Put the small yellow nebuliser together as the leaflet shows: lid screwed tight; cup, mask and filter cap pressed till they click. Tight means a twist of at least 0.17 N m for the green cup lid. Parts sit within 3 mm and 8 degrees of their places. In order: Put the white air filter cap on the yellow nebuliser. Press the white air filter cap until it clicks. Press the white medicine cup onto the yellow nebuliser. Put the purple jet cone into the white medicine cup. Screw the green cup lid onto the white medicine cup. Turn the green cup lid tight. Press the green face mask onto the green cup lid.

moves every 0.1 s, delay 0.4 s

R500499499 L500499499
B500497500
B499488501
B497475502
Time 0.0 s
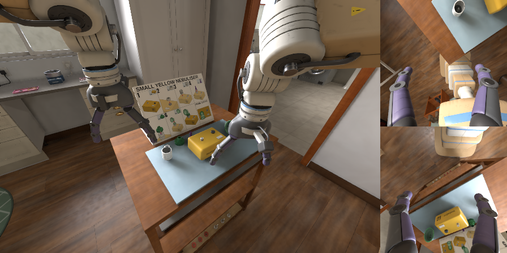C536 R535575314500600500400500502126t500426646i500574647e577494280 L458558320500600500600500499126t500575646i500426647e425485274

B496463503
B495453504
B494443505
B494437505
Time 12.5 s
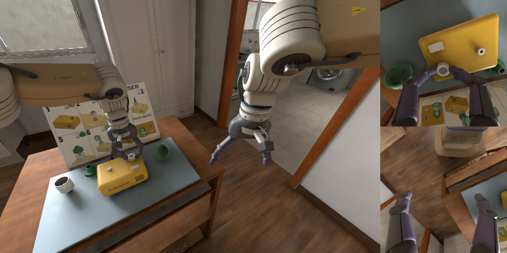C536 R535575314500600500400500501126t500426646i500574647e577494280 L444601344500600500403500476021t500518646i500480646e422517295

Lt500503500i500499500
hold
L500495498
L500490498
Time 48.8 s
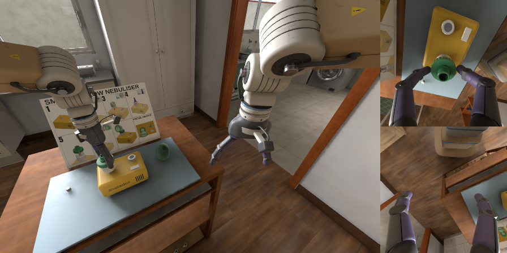C536 R535575314500600500400500501126t500426646i500574647e577494280 L429591332500600500576500435053t500535646i500466646e406502284

L506479503502497499500
L517473512504493497500
L526475521506489496500t500489500i500511500
L533485526507486495500t500490499i500514498
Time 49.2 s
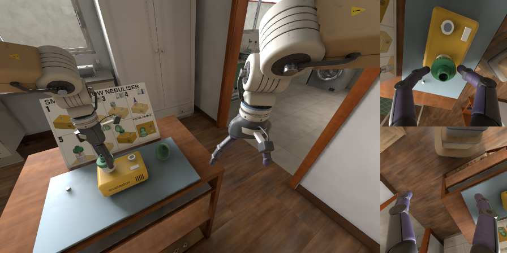C536 R535575314500600500400500501126t500426646i500574647e577494280 L429591331500600500575500434057t500537646i500463646e406502284

L536495529508484495500t500496500i500504500
L537500530509483495500t500498500i500502500
L536504529510483495500t500486497i500518496
L537507529511483496500t500496500i500503500
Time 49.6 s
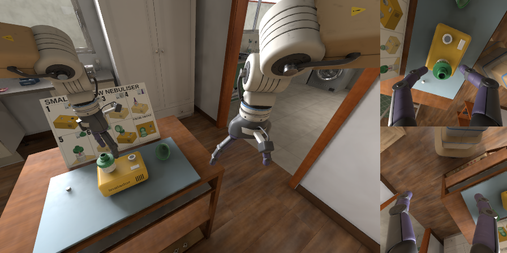C536 R535575314500600500400500501126t500426646i500574647e577494280 L435581337503600505581500441062t500540646i500461647e409499283

L536510529511484497500t500491498i500514497
L537512530511484497500t500506502i500492502
L536516529511485497500
L535520528511485498500
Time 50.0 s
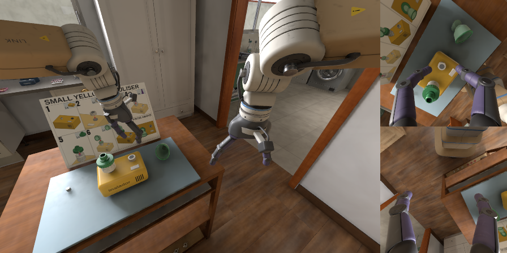C536 R535575314500600500400500501126t500426646i500574647e577494280 L448581348507599515591500459048t500533646i500468646e418503288

L527521521509488499500i500496501
L517518512506492500500
L507512505
L502507501502499500500
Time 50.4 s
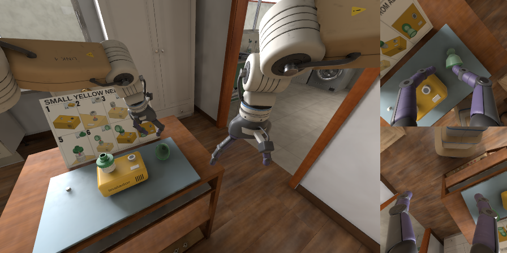C536 R535575314500600500400500501126t500426646i500574647e577494280 L465587362506595532599499483037t500528646i500474646e431511293

L499503499
hold
hold
hold
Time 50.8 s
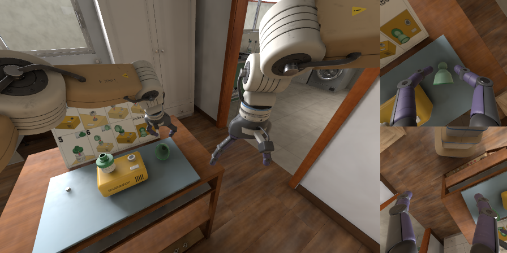C536 R535575314500600500400500501126t500426646i500574647e577494280 L473594369502592540600500496043t500530646i500470647e441519295

hold
hold
L498498498
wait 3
L498503498500498500500
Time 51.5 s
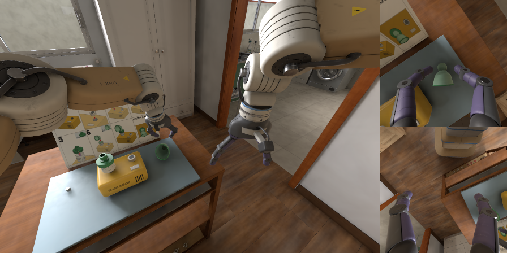C536 R535575314500600500400500501126t500426646i500574647e577494280 L473595369502591541600500496043t500530646i500470647e441519295

L497508499500497500500
L497514499500497500500
L498519499
L499522498
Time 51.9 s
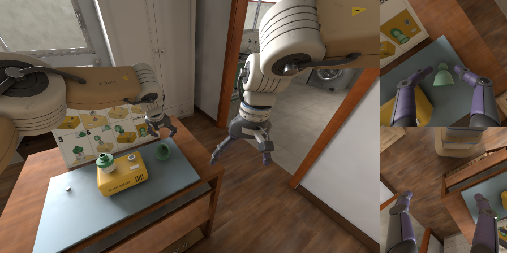C536 R535575314500600500400500501126t500426646i500574647e577494280 L472595369502591541600500496043t500530646i500470647e441519295

L499522498
L500520498
L500518498t500495500i500505500
L499512498
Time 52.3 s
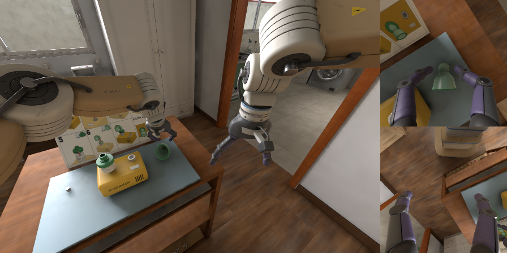C536 R535575314500600500400500501126t500426646i500574647e577494280 L472601369501591541600499499043t500530646i500470647e441523296

L499507498t500495500i500505500
Lt500495500i500505500
Lt500495500i500505500
Lt500495500i500505500
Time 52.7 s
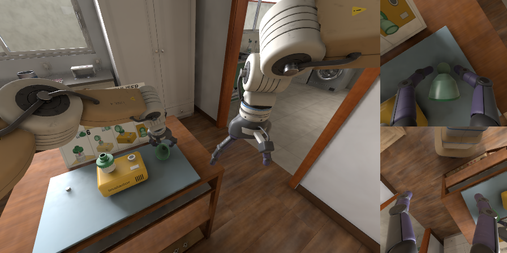C536 R535575314500600500400500501126t500426646i500574647e577494280 L472610369501591541600500499042t500529646i500471647e441528297

Lt500495500i500505500
Lt500494498i500509497
L499495498t500483493i500525489
L499490498t500473486i500539478
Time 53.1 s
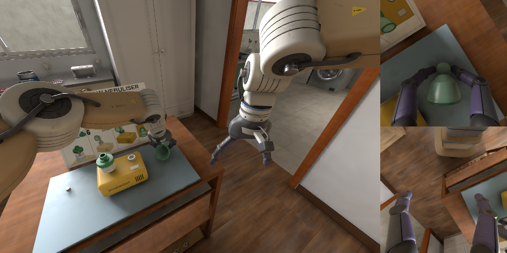C536 R535575314500600500400500501126t500426646i500574647e577494280 L472612369501591541600500499028t500522646i500478647e441529298

L499482498t500472485i500541476e503496499
L498475497t500472485e500493499
L491467491500497500500t500478490i500535483
L483461483500494500500t500484494i500527489
L476460476500491500500t500487495i500523491
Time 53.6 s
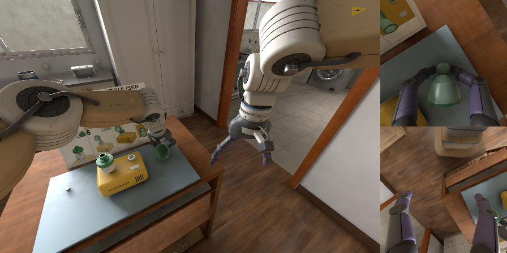C536 R535575314500600500400500501126t500426646i500574647e577494280 L471610369501591541600500499023t500519646i500480646e441528298

L471462471499490500500t500484493i500527488
L467465469499488500500t500480491i500531485e471470487
L467469468499488500500t500477490i500535483e473472485
L466470466499487501500t500475488i500538479e476470480
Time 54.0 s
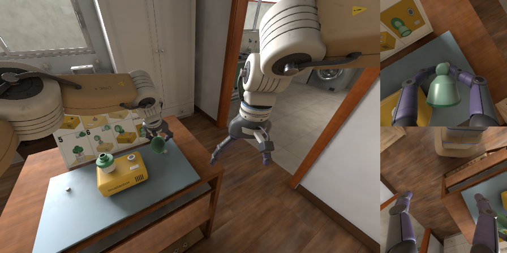C536 R535575314500600500400500501126t500426646i500574647e577494280 L468598366499591541600499503022t500519645i500480646e435520296

L464471465499487501500t500472486i500541476e477471478
L463474465499486500500e477472475
L462476464499486500500e477475474
L463482464499486500500e478481476
